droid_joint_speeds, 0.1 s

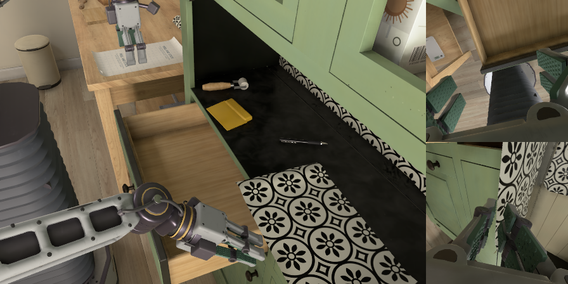R joints 31 97 -48 114 31 -38 -11, 602 -581 891, 78 -28 -56, 51 -24 83, 15. L joints 116 23 -96 94 -66 93 -109, 508 -4 1062, 0 0 -100, 0 -100 0, 112. Torso joints 243. Camera 387 -914 1490, 28 71 -64, 93 -37 0

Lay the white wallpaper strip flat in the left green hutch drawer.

[-0.03, 0.09, -0.18, -0.05, -0.47, 0.49, 0.26, 0.81, 0.00, 0.00, 0.00, 0.00, 0.00, 0.00, 0.00, 0.00, 0.000]
